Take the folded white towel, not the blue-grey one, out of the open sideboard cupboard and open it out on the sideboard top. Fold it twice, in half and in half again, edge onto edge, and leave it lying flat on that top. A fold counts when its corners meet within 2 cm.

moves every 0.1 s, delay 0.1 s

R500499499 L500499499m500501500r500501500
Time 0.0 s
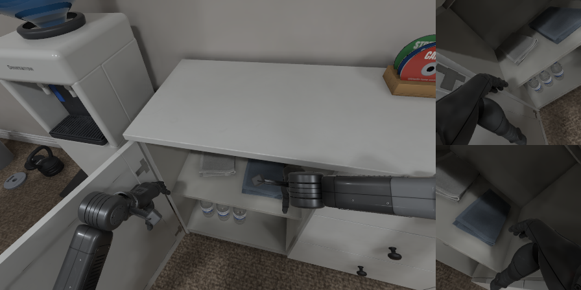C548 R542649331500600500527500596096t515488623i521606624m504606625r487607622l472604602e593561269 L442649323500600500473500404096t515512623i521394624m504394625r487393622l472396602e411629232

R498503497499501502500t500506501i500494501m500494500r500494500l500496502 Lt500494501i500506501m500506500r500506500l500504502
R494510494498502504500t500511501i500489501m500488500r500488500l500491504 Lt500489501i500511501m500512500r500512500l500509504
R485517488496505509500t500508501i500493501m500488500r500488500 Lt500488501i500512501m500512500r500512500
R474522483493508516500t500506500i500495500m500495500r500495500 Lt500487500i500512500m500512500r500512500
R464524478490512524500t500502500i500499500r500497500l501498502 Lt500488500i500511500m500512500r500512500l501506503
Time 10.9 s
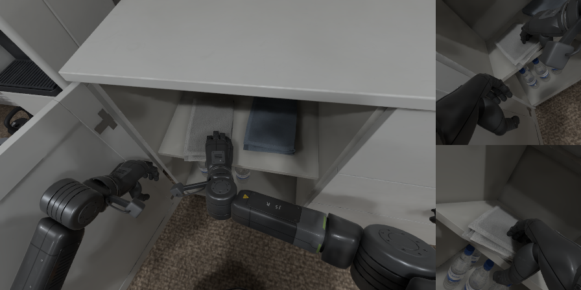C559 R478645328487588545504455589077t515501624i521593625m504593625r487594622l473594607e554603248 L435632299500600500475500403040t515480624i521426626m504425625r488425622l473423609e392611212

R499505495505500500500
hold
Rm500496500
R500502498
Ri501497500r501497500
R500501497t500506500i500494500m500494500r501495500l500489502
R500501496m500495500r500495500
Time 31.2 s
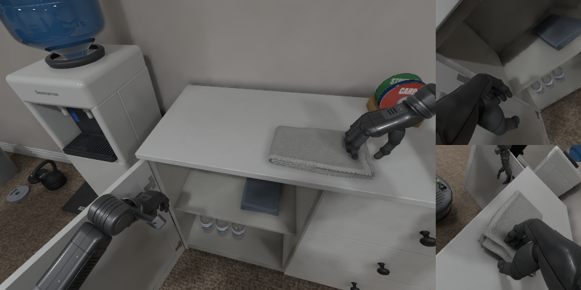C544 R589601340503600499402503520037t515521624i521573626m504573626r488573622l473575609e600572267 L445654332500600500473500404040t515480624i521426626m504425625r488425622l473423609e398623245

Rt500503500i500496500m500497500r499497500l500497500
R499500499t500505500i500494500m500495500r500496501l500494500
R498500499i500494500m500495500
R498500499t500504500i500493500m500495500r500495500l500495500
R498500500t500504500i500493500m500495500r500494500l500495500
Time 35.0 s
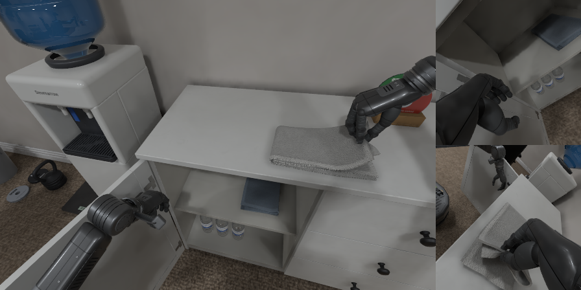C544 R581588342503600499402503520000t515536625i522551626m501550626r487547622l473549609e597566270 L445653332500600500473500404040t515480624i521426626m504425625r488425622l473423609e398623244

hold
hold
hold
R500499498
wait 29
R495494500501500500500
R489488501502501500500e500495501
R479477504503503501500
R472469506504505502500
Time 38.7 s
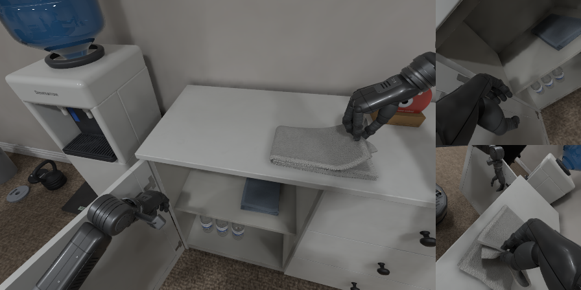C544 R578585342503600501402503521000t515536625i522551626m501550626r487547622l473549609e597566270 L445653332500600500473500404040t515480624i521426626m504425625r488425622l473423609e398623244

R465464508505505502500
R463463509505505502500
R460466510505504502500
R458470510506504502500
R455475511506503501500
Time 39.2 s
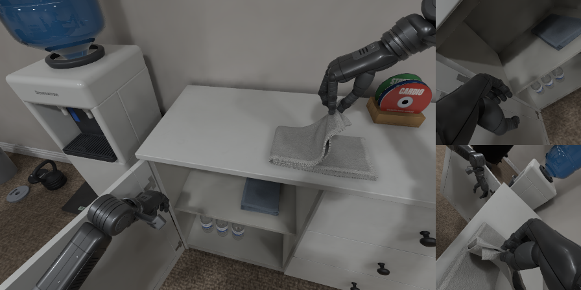C544 R559568348500600509404497529000t515536625i522551626m501550626r487547622l473549609e591560274 L445654332500600500473500404040t515480624i521426626m504425625r488425622l473423609e398623244

R453478511506503500500m504487493
R451482511506503500500
R451486511506502500500
R451495512506502501500
R452503512506503501500
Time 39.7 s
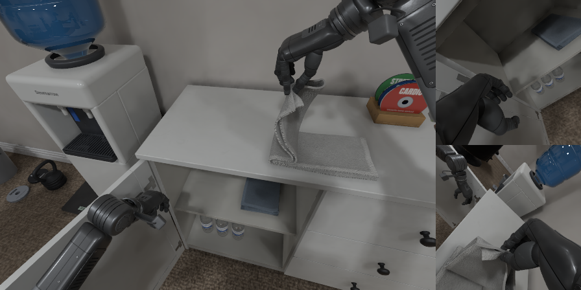C544 R535559355501598519406494533000t515536625i522551626m501550626r487547622l473549609e579556280 L446654332500600500473500404040t515480624i521426626m504425625r488425622l473423609e398623244

R451511512506503501500e477505507
R451515512505502500500e476505505
R453520511504502501500e480502505
R456525511503502501500e484499503
R460528511502502502500e486496502
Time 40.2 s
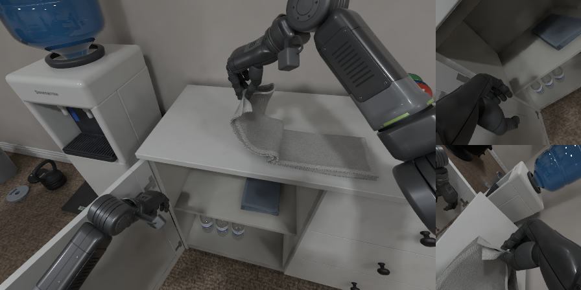C544 R510567362501597526407491537000t515536625i522551626m501550626r487547622l473549609e567557284 L446654332500600500473500404040t515480624i521426626m504425625r488425622l473423609e398623244

R461531510502502502500e483495503
R465531509e481496502
R467531508501501502500e479496502
R473528506e480497502
R478526505501501501500e482499501
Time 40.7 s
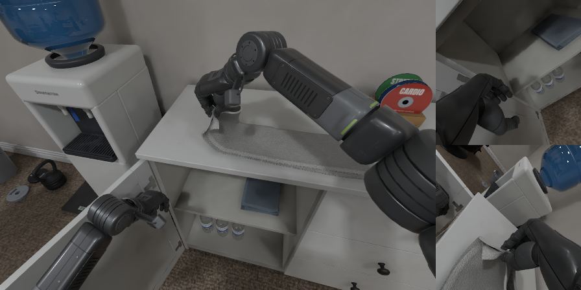C544 R491583368499596528409488539000t515536625i522551626m501551626r487547622l473549609e558555285 L446654332500600500473500404040t515480624i521426626m504425625r488425622l473423609e398623244

R482524504501501501500e482501500
R483524504e480502500
R485523503e479506500
R486522503501500501500
R489516502
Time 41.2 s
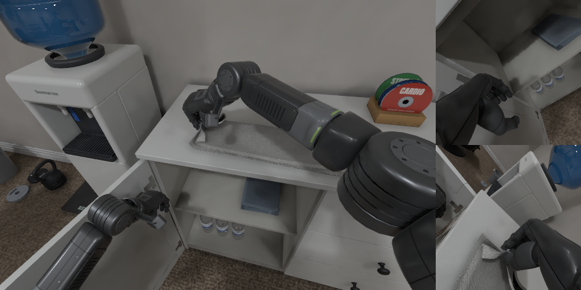C544 R482596371498596528409487540000t514536625i522551626m501551626r487547622l473549609e549555285 L446654332500600500473500404040t515480624i521426626m504425625r488425622l473423609e398623244

R493509501
R497503499
R499500498
hold
hold
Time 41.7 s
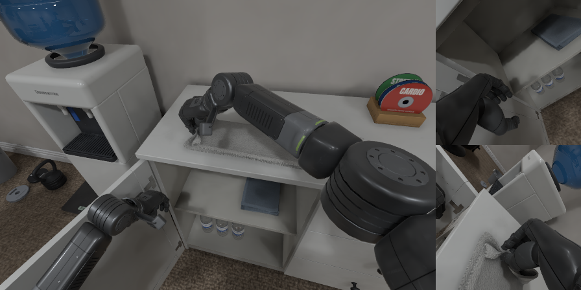C544 R479600372498596529409486539000t514536625i522551626m501551626r487547622l473549609e544558285 L446653332500600500473500404040t515480624i521426626m504425625r488425622l473423609e398623244

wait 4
R501498499
hold
R501498498
R501498498
hold
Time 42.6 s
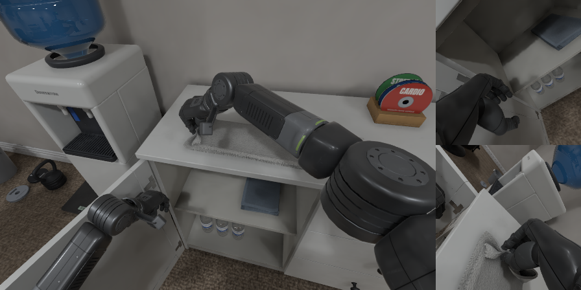C544 R479600372498596529409486539000t514536625i522551626m501551626r487547622l473549609e544558285 L446653332500600500473500404040t515480624i521426626m504425625r488425622l473423609e398623244

hold
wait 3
Rt506541479i497478489m504489494r500502500l499501500 L506498498500499500500
R500499499t503523491i499495498m503498497r500509501l499507501 L514498497500498500500
R499499499500500501500t501499498i499509500m501512500r499515500l499514501 L523497495500496500500
R498498499t500490499i499514499m499512499r500515500l499516500 L528497493500495500500
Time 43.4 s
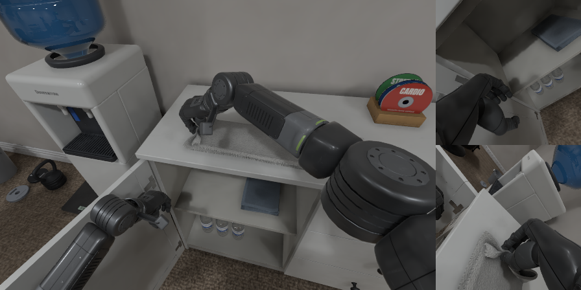C544 R479600372498596529409486539001t515537625i522553626m505552627r487550622l472551609e544558285 L448653332500600500474500403040t515480624i521426626m504425625r488425622l473423609e400624245

Rt500488500i499514499m499513499r501511499l501512499 L531496492500495500500
R498498499501500501500t500489500i500510498m500508499r501506500l501507499 L532496492500495500500
R495498499502501503500t500497500i500503500m500503500l501503500 L533496492500495500500
R492498500502501505500i500499500 L535495492501495500500
R489498501503502507500m500499500 L536493492501494501500
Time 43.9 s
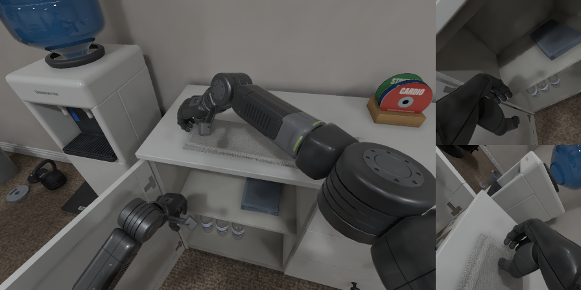C544 R477600373495595530410483540027t515526624i521568625m504568625r488566621l473569609e543559285 L464652328500600500483500402040t515480624i521426626m504425625r488425622l473423609e413631246

R487497502504502509500m500499500 L538493491501494500500
R487494502504502509500i500499500 L538491491501494500500
R489488501503502507500 L538490491501494500500
R493478499501502504500 L540485491501494500500e528501516
R498471498499502502500 L539482490501495500500e519497525
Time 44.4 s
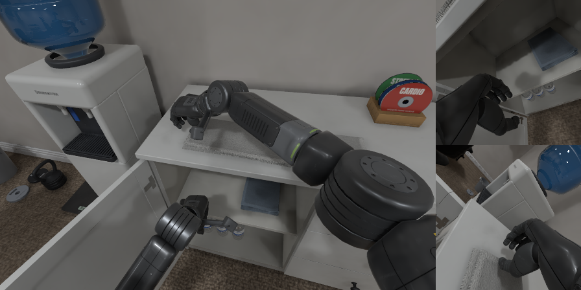C544 R470598374484592536414470541025t515527624i521566625m504567625r488566622l473569609e543562285 L482649324500600502493502400040t515480624i521426626m504425625r488425622l473423609e430635249

R501471498498502501500 L531483492502496500500e513495526
R501479497 L523488493501497500500e513497517
R501487498 L513493496
hold
L501499499500500500500
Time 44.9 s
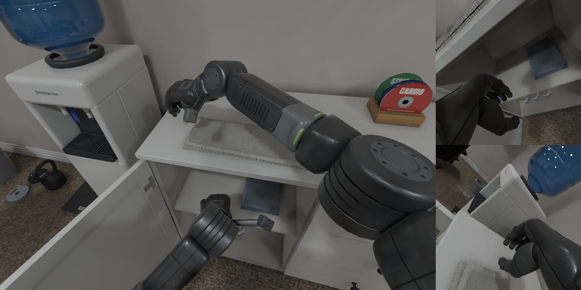C544 R469587374483593534416469544025t515527624i521566625m504566625r488566622l473569609e543555285 L496642320500600504500504400040t515480624i521426626m504425625r488425622l473423609e438634258

hold
hold
Le493497508
Le482491522
Le474484533
Le473480536
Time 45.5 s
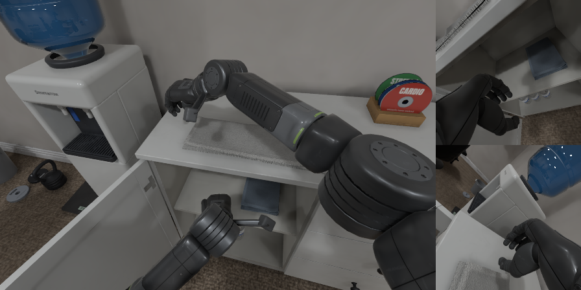C544 R469587374483593534416469544025t515527624i521566625m504566625r488566622l473569609e542555285 L496642320500600504500504400040t515480624i521426626m504425625r488425622l473423609e435632262

Le475477535
Le478475534
Le481473533
Le484472532
Le486471531
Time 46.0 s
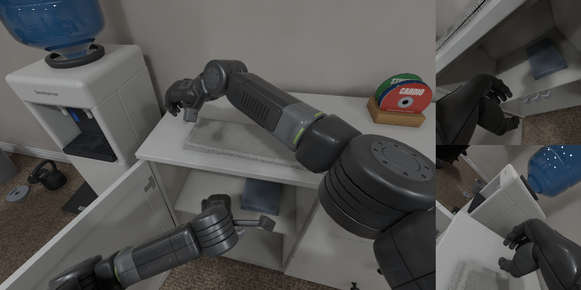C544 R470587374483593534416469544025t515527624i521566625m504566625r488566622l473569609e543556285 L496642320500600504500504400040t515480624i521426626m504425625r488425622l473423609e423621279

Le489469530
Le491468528
Le493467527
Le496466526
Le498466524
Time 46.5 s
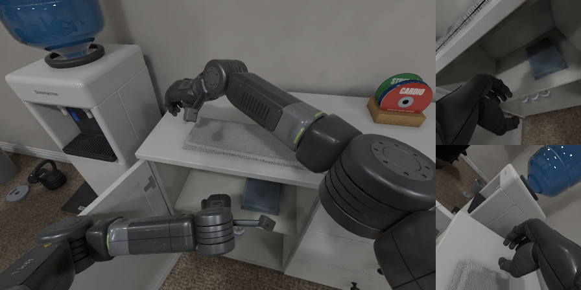C544 R470587374483593534416469544025t515527624i521566625m504566625r488566622l473569609e543555285 L496642320500600504500504400040t515480624i521426626m504425625r488425622l473423609e418605294

Le500464522
R504498497499500500500t500495500i500506500m500506500r500506500l500506500 Le502469518
R510497495498501499500t500493500i500508500m500508500r500508500l500508500 L500497499e502479511
R522495491497502499500r500507500 L500496499e501489506
R536492487496503498500e542491501 L500494499501500500500e500494502
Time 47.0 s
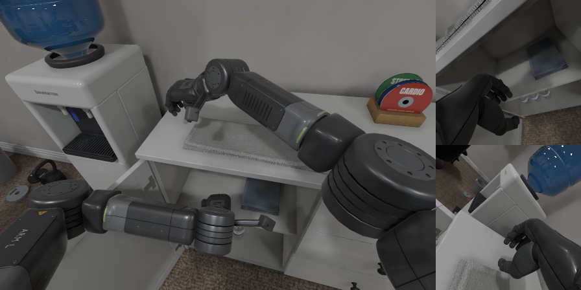C544 R470587374484593533416469544030t515524624i521569625m504570625r487570622l473572609e545555285 L496642320500600504500504400040t515480624i521426626m504425625r488425622l473423609e418590304

R548492483494503497500e551489497 L500494498
R552490481494504497500t500499500e551488495 L500492498
R553492480493504497500e549490491 L499489499501500500500
R552493480493505497500e545491489 L498483500
R553495480493505498500e544493486 L497474501501501500500
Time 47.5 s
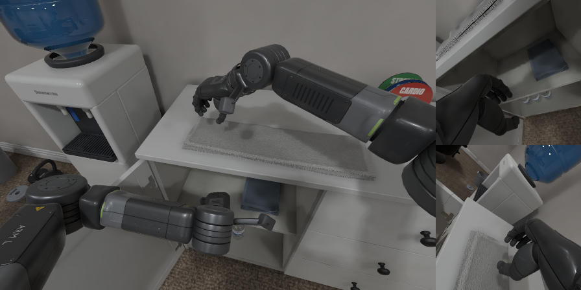C544 R493583365490596525418478552040t515520624i521574625m504574625r487575622l473577609e569550283 L496639320500600505500505400040t515480624i521426626m504425625r488425622l473423609e418588305

R554496479494506498500e544495483 L497466502
R554497479494507499500e542496481 L497460503501502500500
R553499479493507499500e539497480 L496458503
R554500479493507499500e537499479 L495458505501502501500
R553500479494507498500e535498477 L495459507501504501500
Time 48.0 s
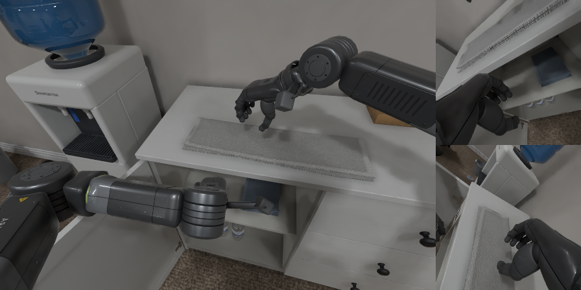C544 R521582354495599515424486564040t515519624i521574625m504574625r487575622l473577609e592547273 L494622322501600506498506400040t515480624i521426626m504425625r488425622l473423609e415579307

R553499478495508499500e534499475 L494459512500508500500
R552501478495508499500e532499473 L491461518500512500500e479482494
R551503478494508499500e529502473 L489462523500515500500
R551504479495509499500e527502472 L488464525500516500500
R549505480495509499500e525501471 L487467527500517500500
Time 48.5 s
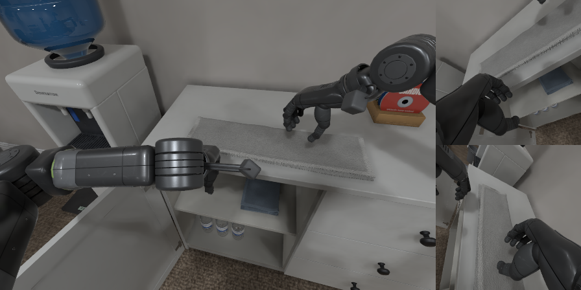C544 R547583343498600506433494574040t515519624i521574625m504574625r487575622l473577609e609546259 L490602329501600506482506402040t515480624i521426626m504425625r488425622l473423609e407569306

R543505482496508500500 L486475527500518500500
R536505484498507500500 L484484526500519500500
R529505487499507499500 L482493526499519500500
R525505489499506499500 L481497526499520501500
R524506489499506500500 L480499527499520501500
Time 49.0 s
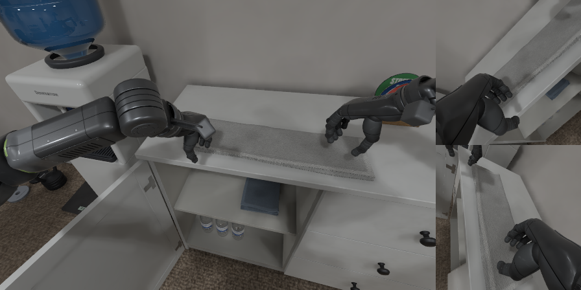C544 R568586334499600502445498583040t515519624i521574625m504574625r487575622l473577609e620548246 L483592343502600505452505412040t515480624i521426626m504425625r488425622l473423609e395563300

R524506489499506500500 L481499526499520501500
R525506489500506499500 L481499526499520501500
R524506489500506499500 L482499525499520502500
R524506489499506500500e508501483 L482499525499519502500
R521504491499505500500e506499486 L484499521499517501500
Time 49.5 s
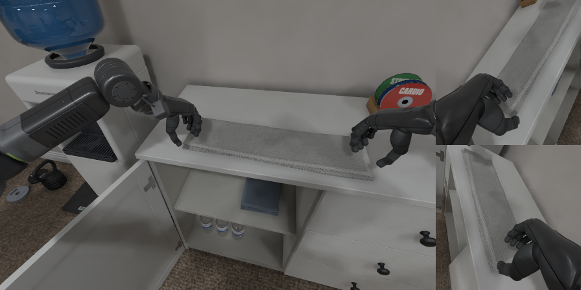C544 R581590329500600501454499589040t515519624i521574625m504574625r487575622l473577609e625550237 L473592357501600501425502434040t515480624i521426626m504425625r488425622l473423609e392563298

R515502493500503500500 L488499515500513501500
R508501495 L493499508500508500500
R503501497500501500500 L497499503
hold
hold
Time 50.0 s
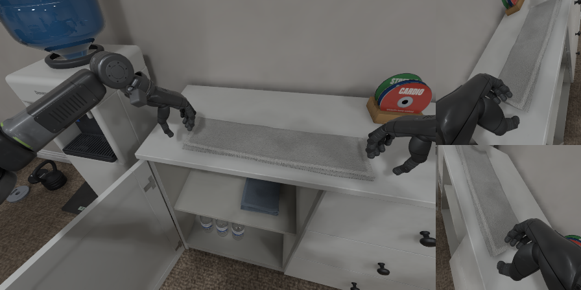C544 R587592326499600500459500591040t515519624i521574625m504574625r487575622l473577609e627550232 L468592364501600500413500450040t515480624i521426626m504425625r488425622l473423609e395564300

hold
hold
hold
R499499500 L499499499500500501500
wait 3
R499503501 L503503500
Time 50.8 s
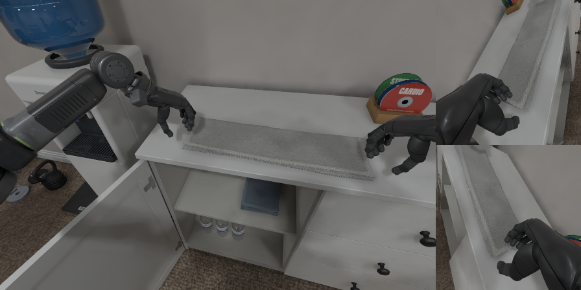C544 R587592326499600500459500591040t515519624i521574625m504574625r487575622l473577609e627550232 L468592364500600500414500450040t515480624i521426626m504425625r488425622l473423609e395564300

R497508504 L506508502
R495515508 L510516504
R495519509 L512519505
R496520507 L509520504
R498516503 L505515502
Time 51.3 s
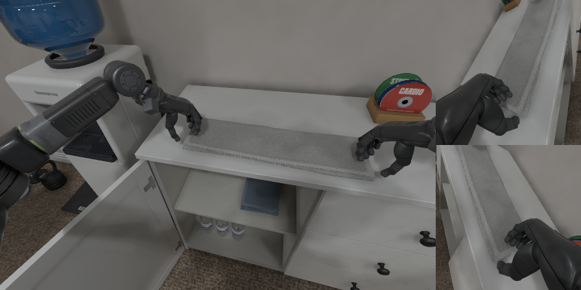C544 R585599329499600500459500591040t515519624i521574625m504574625r487575622l473577609e626552235 L472599366500600499414499450040t515480624i521426626m504425625r488425622l473423609e397566301

R499510500 L501511499
R499505499 L500506499
R499503499 L500503499
hold
hold
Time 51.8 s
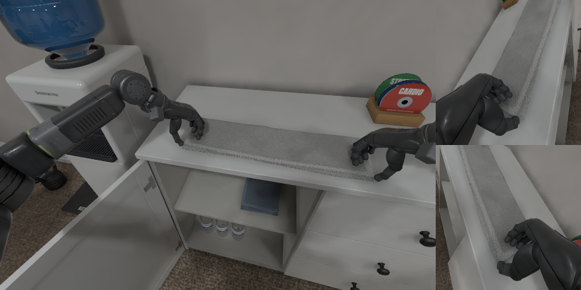C544 R585603330499600500459500591040t515519624i521574625m504574625r487575622l473577609e625555236 L473603367500600500414500450039t515480624i521426626m504426625r488425622l473423609e398568302

R500500499
hold
R500500500t500505500i500496500m500495500r500495500l500496500 Lt500494500i500506500m500505500r500505500l500505500
R499500501 L501501500
R498500502i500496500r500495500l500495500 L502501501i500506500m500505500r500505500l500505500
R499500502t500504500i500496500m500495500r500495500l500495500 L502500501t500496500i500507500m500505500r500505500l500505500
R499500502i500496500r500495500l500495500 L502500500t500496500i500506500m500505500r500505500l500505500
R499500502t500504500i500496500m500496500r500495500l500495500 L502501500t500496500i500507499m500505500r500505500l500505500
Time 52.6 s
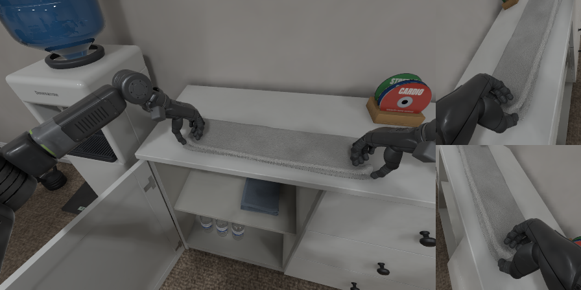C544 R585603331499600500459499591029t515524624i521569625m504568625r487569622l473571609e625555237 L474603368500600500414500450027t515474624i521433626m504432625r488431622l472429609e399569302

R499500502t500504500i500496500m500496500r500495500l500495500 L502501501t500496500i500507499m500505500r500505500l500505500
R499500501t500504500i500496500m500496500r500495500l500495500 L502501501t500496500i500506499m500504500r500505500l500505500
R499500501t500504500i500496500m500496500r500495500l500495500 L502500501t500496500i500505500m500504500r500505500l500505500
R498500502t500504500i500496500m500496500r500495500l500495500 L502500501t500496500i500505500m500504500r500505500l500505500
R498500502t500504500i500496500m500496500r500494500l500495500 Lt500495500i500505500m500504501r500505500l500505500
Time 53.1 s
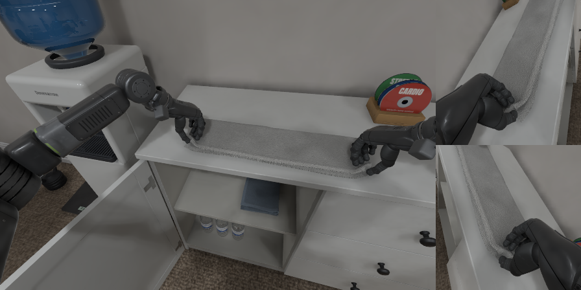C544 R584603333499600500459499591018t515530624i521563625m504562625r487561622l473563609e624555238 L476603368500600500414500450013t515468624i521441625m504439625r488439622l472438609e401569303

R499500502t499504500i500496500m500496500r500494500l500495500 L502501500t500495500i500506500m500504501r500506500l500506500
R499499502t499505500i500496500m500496501r500494500l500495500 L502501501t500495500i500506500m500504500r500506500l500506500e503497502
R499500502t500505500i500496500m500496501r500494500l500495500 L502501501t500494500i500507499m500505500r500506500l501506500
R499500502t500506499i500496500m500496500r500494500l500495500 Lt500492499i500507498m500505500r500506500l501506500
Rt500507500i500495500m500495500r500495499l500495500 L501501500t500496499m500505500r500505499
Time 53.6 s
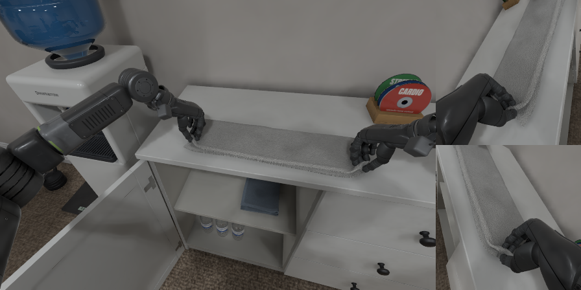C544 R583603334499600500459500591008t515534625i521557625m504557625r487553622l473556609e623555240 L477603369500600500414500450005t515466625i521447626m504445625r487447622l472446609e402568304

Rt500507499i500495500m500495500l500495500 Li499503499m500506499
R500500499t500503499i500494500m500494500 Lt500492498i499503499m500501499
Ri500493498m500493499r500499500 Lt502477492i498510496m500504497r500501500l500501500
Rt500508498i500496499m500498499 Lt504463484i498518492m501507495
Rt502525492i499490496m501495496 Lt506455475i498524488m501511494
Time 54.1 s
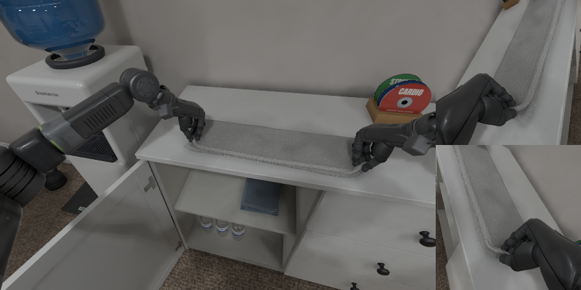C543 R583603335499600500459499591004t515533626i521552626m504551627r487547621l473549609e623555241 L477603369500600500413500450001t515465625i521448626m504449625r487452621l473451610e402568304

R501499499t504539483i498483492m501491494 L499499500
R503491501t505545475i498477488m501488493 L499491502
R505482503i497477488 L498482505
R506475505t505542476e497488505 L497475507t506456476
R506475505 L497475507
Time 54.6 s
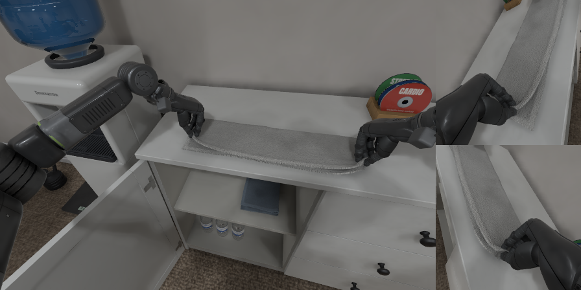C544 R584599336499600500459500591000t515539625i521554626m502550625r487547621l473549609e623554241 L477599371500600500414500450000t515463625i521448626m505449625r487453621l473451609e403566305

R504483502i497475488 L499484504
Rt505542477 L499493502i498525488m500512494
hold
Rm503489494
Ri496473487m504488494
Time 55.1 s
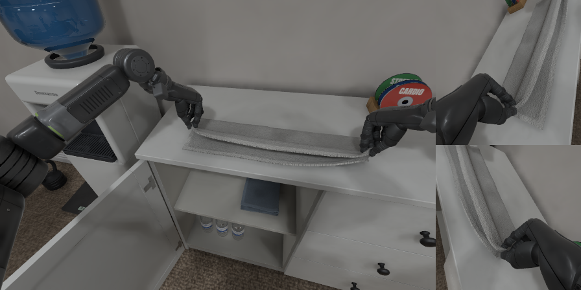C544 R586594337499600500459500591000t516540625i522555627m501550625r487547621l473549609e622550241 L476594373500600500413500450000t516463625i521447626m508449626r487453621l473451609e405564306

R500499499t505541476
hold
Rt505542476
R499503498
R496508496
R494515494
R493518493 L500499499
R495518494
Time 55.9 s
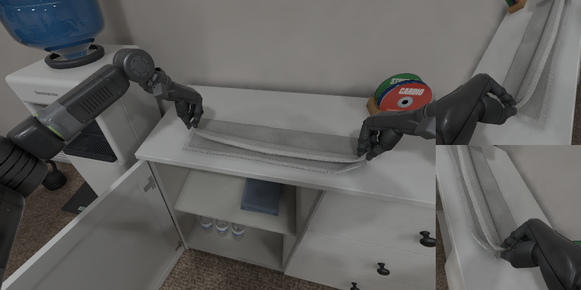C544 R585596336499600500459500591000t516541625i523555627m502550626r487547621l473549609e623552241 L476594373500600500414500450000t516463625i521447626m508449626r487453621l473451609e405564306

R497513496
R499507498
hold
hold
hold
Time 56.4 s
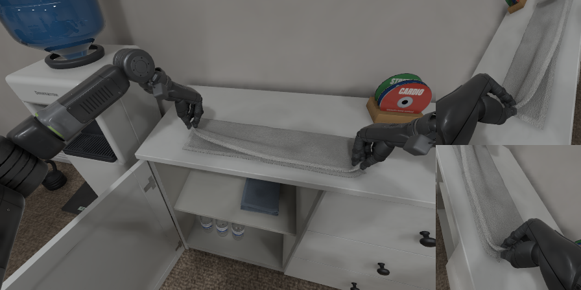C544 R583603334499600500459500591000t516541625i523555627m502550625r487547621l473549609e623554240 L476594373500600500414500450000t516463625i521447626m508449626r487453621l473451609e405564306

R500500498t504537480i496476489m503491495r500503501l499502500
R501500497t501515492i498494496m502503498r500508501l498508501
R501500496t499489499i499513500m501518501r498526502l498521501
R502500496t499478500i499517500m501520501r499527501l500522500
R502500496t499475501i499519499m502517500r501517499l501515499
R501500496t499485501i498515498m502517499r502506498l501508499
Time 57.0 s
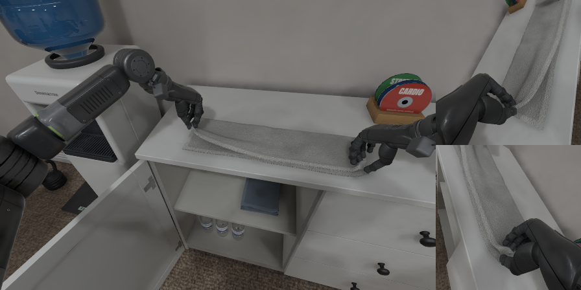C544 R584603333499600500459500591025t515527624i522568627m503566626r486572623l471570610e624554239 L476594373500600500414500450000t516463625i521447626m508449626r487453621l473451609e405564306

R501500496t500496500i498510497m502513499l501505499
R501499496m501510500
R501499496i500502499
R501499496i500499500m500502500l500501500
R501499496i501497501m500500501
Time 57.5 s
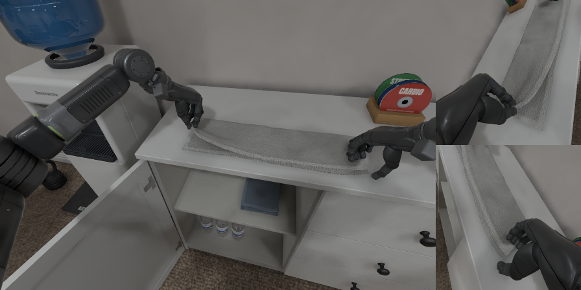C544 R584603332499600500459500591047t515519625i520581624m505581624r488574622l473576609e624554237 L476594373500600500414500450000t516463625i521447626m508449626r487453621l473451609e405564306

R501499496i501496501m499498501
R501499496i501495501m499497501
R501499497i500495501m499496501
Rm500496500
R500500498i500497500m500496500
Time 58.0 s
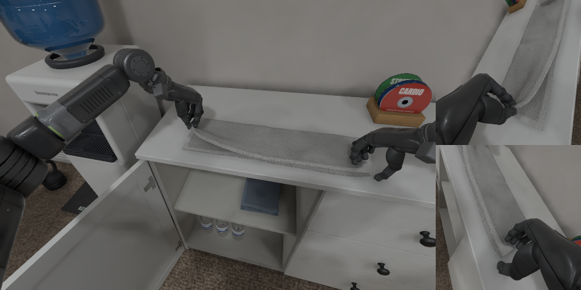C544 R585603330499600500459500591042t515519625i521576625m504578626r488574622l473577609e625555236 L476594373500600500414500450000t516463625i521447626m508449626r487453621l473451609e405564306

Rm500497500
Ri500498500
Rm500498500
hold
R500497499
R501492498
R501488498
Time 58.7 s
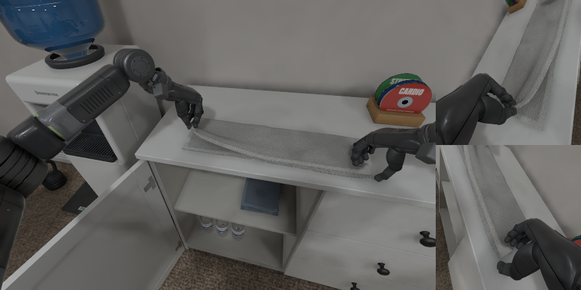C544 R585603330499600500459500591039t515519625i521573625m504574625r488574622l473577609e625555236 L476594373500600500414500450000t516463625i521447626m508449626r487453621l473451609e405564306

R500486497i500501500m500501500
R500489498
R500493499
hold
hold
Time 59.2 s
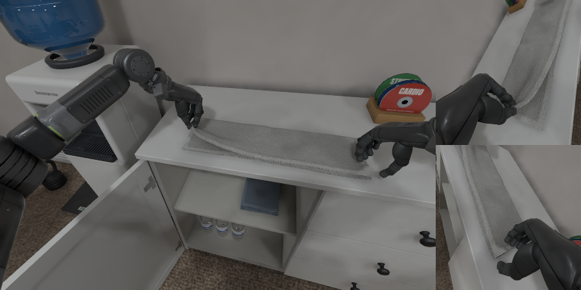C544 R585598329499600500459500591040t515519625i521574625m504574625r488574622l473577609e625553235 L476594373500600500414500450000t516463625i521447626m508449626r487453621l473451609e405564306

hold
R497499500500504500500e499495502
R494499501500507500500
R491500502500512500500
R489500504500515500500
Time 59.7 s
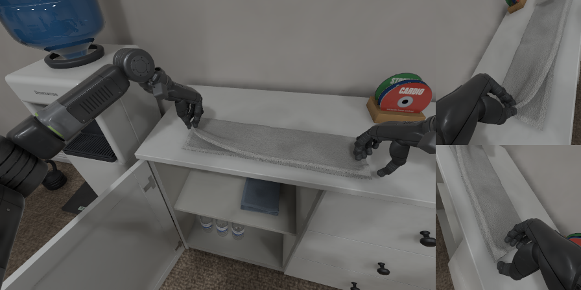C544 R584598330499600500465500594040t515519625i521574625m504574625r488574622l473577609e625551236 L476594373500600500414500450000t516463625i521447626m508449626r487453621l473451609e405564306

R487500504500517500500
R486500505500518499500
R487500505500519499500
R486500505500518500500
R487500504501517500500
